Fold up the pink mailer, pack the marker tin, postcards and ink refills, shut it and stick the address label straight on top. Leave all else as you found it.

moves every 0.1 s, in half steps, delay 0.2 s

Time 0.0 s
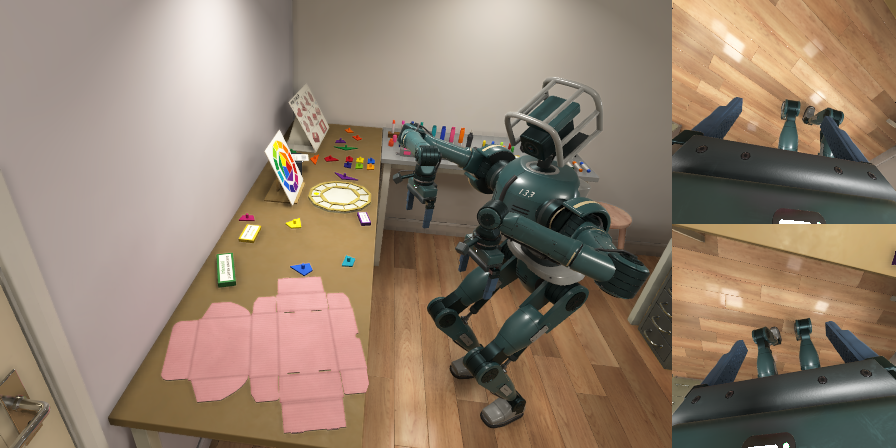C532 R573680559500600500469500595110e573637633 L601686484501600500469500595110e663642442

hold
R500494500 L500494500
R500480500e500482500 L500480500e500482500
R500464500e500464500 L500464500e500464500
R500456500e500456500 L500456500e500456500
R500460500e500458500 L500460500e500458500
R500468500e499462501 L500468500e500462500
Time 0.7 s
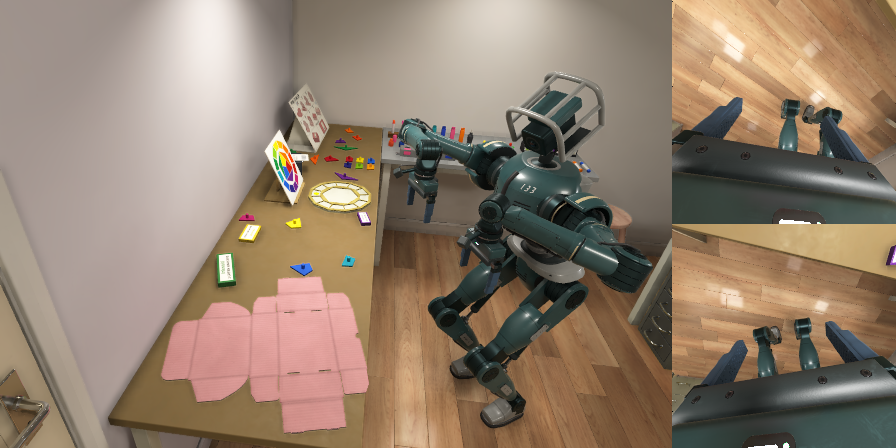C532 R573675559500600500469500595110e573632633 L601680484501600500469500595110e663638442

R500482500 L500482500e500478500
R500496500 L500496500
hold
hold
hold
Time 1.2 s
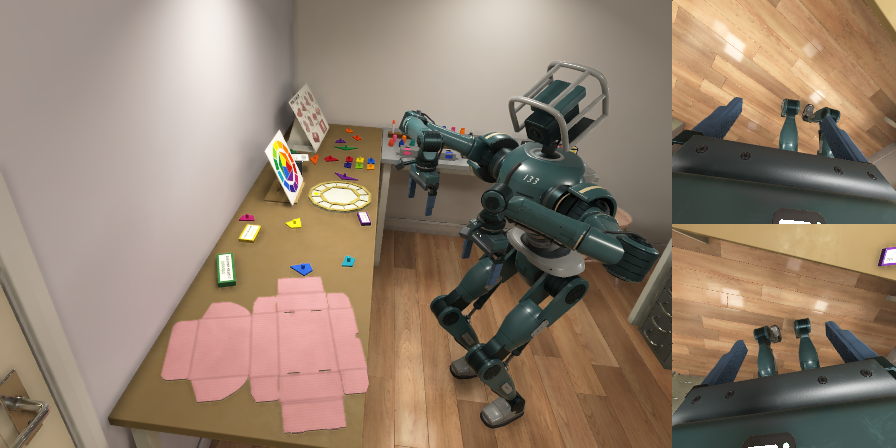C532 R573669559500600500469500595110e573625633 L601675484501600500469500595110e663630442

hold
B502501499
B506505498
B512509497
B519513495
B525517493
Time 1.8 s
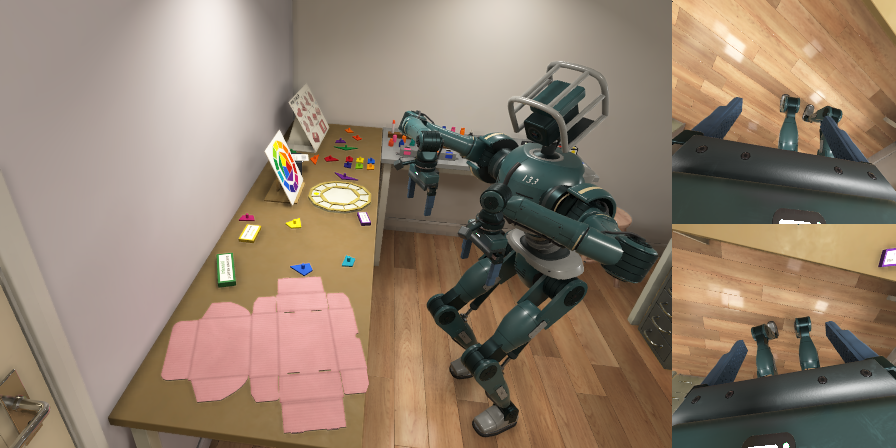C532 R572669558500600500469500595110e572625632 L599675483501600500470500595110e661630441

B529521492
B533524491
B538527489
B542530488
B546532487
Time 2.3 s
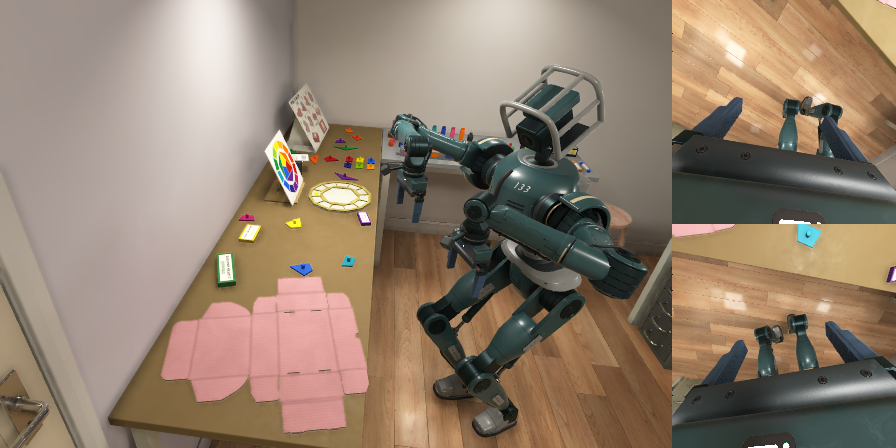C532 R560669545500600500472500596110e564625621 L585675469501600500472500596110e647630427

B548534487
B549535486
B550535486
B552536486
B551536486
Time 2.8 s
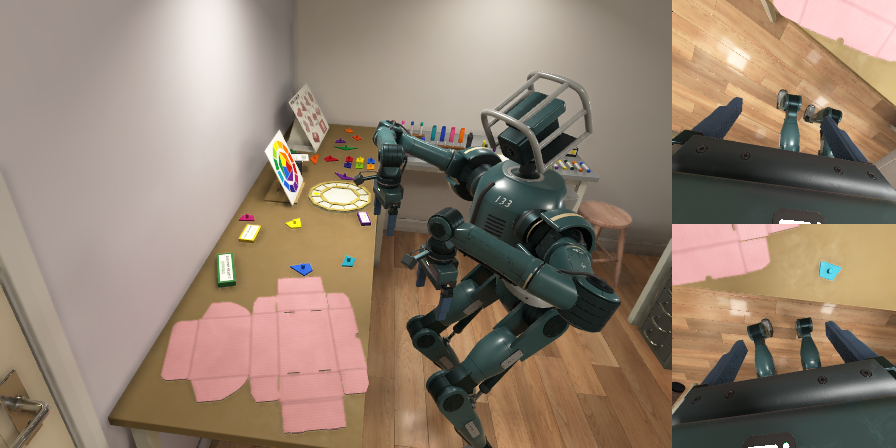C532 R539669526500600500477500597110e547625602 L560675449501600500477500597110e621630404

B550535486
B548534486
B546533487
B544532488
B541529489
